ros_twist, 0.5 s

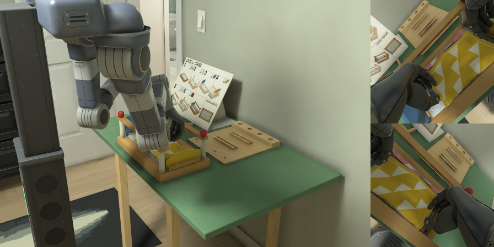R 364 191 138, -30 -2 -95, 93 22 -29, 19, tips 15 30 124, 21 64 126, 4 64 125, -13 64 122, -27 67 109. L 348 378 135, -29 -2 -96, -95 13 28, 19, tips 15 -30 124, 21 -64 125, 4 -64 126, -13 -65 122, -27 -66 109. Base. Camera -198 -1054 783, 42 82 -40, 89 -46 0

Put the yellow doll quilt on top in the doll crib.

right_twist: {linear: {x: 0.030, y: 0.003, z: 0.104}, angular: {x: 0.01, y: -0.22, z: 0.01}}
right_gripper: {position: 0.019}
right_thumb: {thumb_x: 0.000, thumb_y: 0.000, thumb_z: 0.000}
right_index: {index_x: 0.000, index_y: 0.000, index_z: 0.000}
right_middle: {middle_x: 0.000, middle_y: 0.000, middle_z: 0.000}
right_ring: {ring_x: 0.000, ring_y: 0.000, ring_z: 0.000}
right_little: {little_x: 0.000, little_y: 0.000, little_z: 0.000}
left_twist: {linear: {x: 0.030, y: 0.005, z: 0.105}, angular: {x: 0.02, y: -0.21, z: 0.00}}
left_gripper: {position: 0.020}
left_thumb: {thumb_x: 0.000, thumb_y: 0.000, thumb_z: 0.000}
left_index: {index_x: 0.000, index_y: 0.000, index_z: 0.000}
left_middle: {middle_x: 0.000, middle_y: 0.000, middle_z: 0.000}
left_ring: {ring_x: 0.000, ring_y: 0.000, ring_z: 0.000}
left_little: {little_x: 0.000, little_y: 0.000, little_z: 0.000}
cmd_vel: {linear: {x: 0.000, y: 0.000}, angular: {z: 0.000}}
